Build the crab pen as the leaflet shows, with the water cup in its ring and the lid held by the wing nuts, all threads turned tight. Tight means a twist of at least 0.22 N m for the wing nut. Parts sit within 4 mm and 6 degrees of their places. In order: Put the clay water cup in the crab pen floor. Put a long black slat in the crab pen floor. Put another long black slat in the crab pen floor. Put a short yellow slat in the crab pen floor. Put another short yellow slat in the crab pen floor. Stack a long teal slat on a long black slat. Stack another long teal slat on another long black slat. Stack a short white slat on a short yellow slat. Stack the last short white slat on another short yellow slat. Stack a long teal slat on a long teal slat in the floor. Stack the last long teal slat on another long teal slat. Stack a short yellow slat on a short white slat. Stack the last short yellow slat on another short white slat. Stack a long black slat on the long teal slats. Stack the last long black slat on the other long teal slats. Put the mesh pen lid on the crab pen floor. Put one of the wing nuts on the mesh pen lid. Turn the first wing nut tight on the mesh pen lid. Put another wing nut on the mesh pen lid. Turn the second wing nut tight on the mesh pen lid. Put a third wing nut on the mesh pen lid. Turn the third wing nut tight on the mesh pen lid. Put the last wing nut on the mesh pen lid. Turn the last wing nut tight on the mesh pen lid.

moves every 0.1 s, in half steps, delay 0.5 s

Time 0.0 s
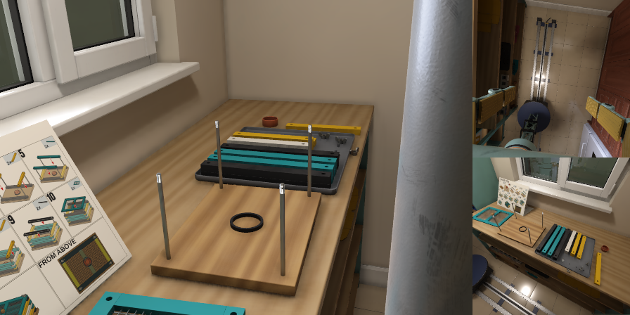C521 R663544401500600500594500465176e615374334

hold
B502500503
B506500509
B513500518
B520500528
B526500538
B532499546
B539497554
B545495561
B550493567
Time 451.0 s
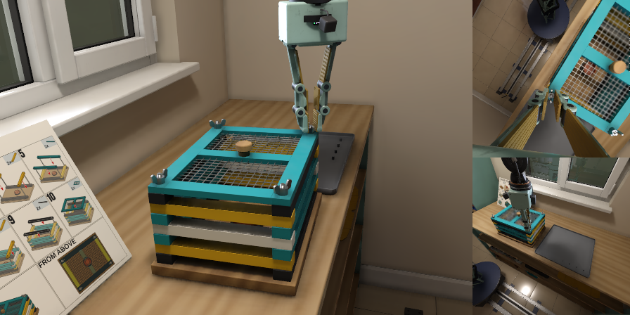C521 R535572480500600500401500489015e553388419

R502500499499584498500
R502500499499580498500
R502500499499560498500
R500500500500492500500
hold
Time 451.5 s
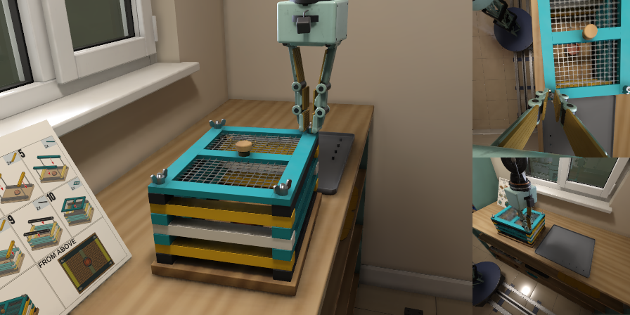C521 R535572481499600500417500555015e553388419

hold
hold
hold
R500500500500498500511
hold
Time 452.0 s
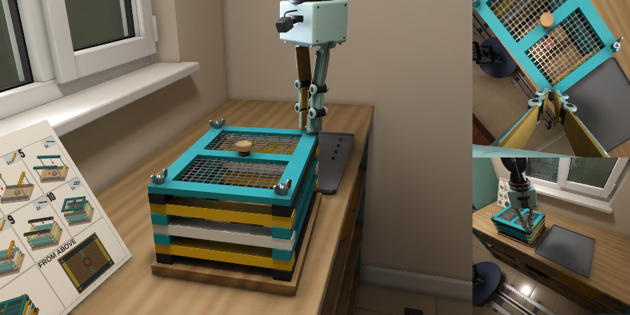C521 R535572481500600500450500587015e553388419

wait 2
R500498500
R500488500
R500472500500500500540
R500442500500500500540
R500418500499500498535
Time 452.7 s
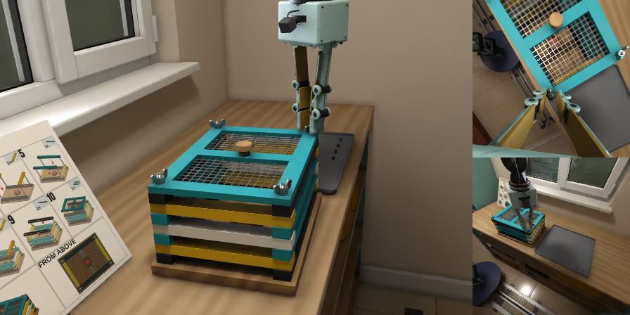C521 R535572481500600500445500583026e553388419

R501406497
R500408500
R500426500
R500452500
R498480501
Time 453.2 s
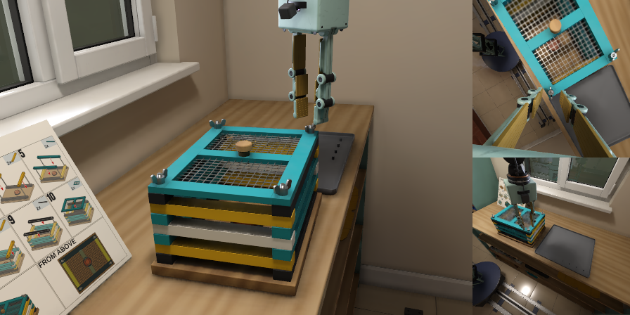C521 R535560481500600500444500583063e555382411

hold
R500500500
hold
hold
hold
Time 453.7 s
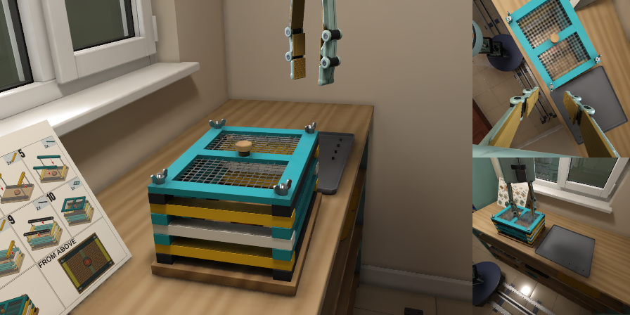C521 R535544481500600500444500583070e558375401

hold
hold
hold
hold
hold
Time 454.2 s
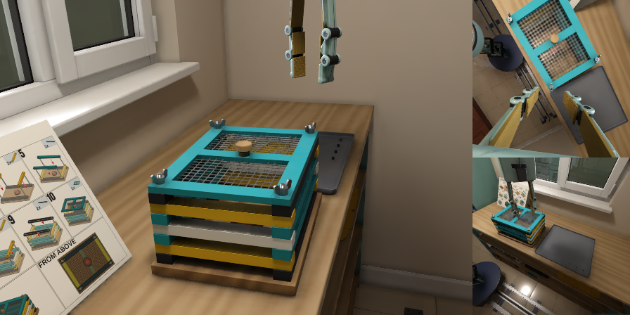C521 R535544481500600500444501583070e558375401

hold
hold
hold
hold
hold
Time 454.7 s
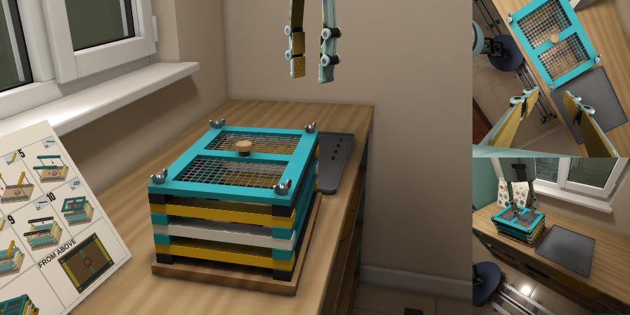C521 R535544481500600500444501583070e558375401

done
